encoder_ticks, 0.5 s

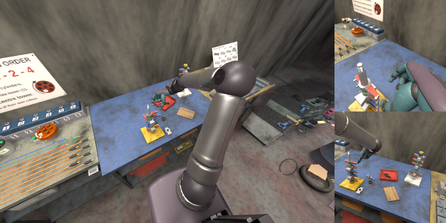R joints 41 35 31 94 36 54 -60, 541 12 1092, -27 42 -87, 84 54 0, 28, tips 15 17 124, 16 77 126, 6 44 74, -10 40 66, -22 39 60. Torso joints 755. Base. Head -19 48. Camera 17 127 1639, 63 -22 -75, -33 -94 0
2511,2449,2401,3113,2460,2657,1367,28,15,17,124,16,77,126,6,44,74,-10,40,66,-22,39,60,755,0,0,2048,1826,2597

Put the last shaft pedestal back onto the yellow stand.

2625,2513,2409,3253,2542,2494,1216,50,15,2,124,16,91,125,6,44,74,-10,40,66,-21,40,60,755,0,0,2048,1828,2597
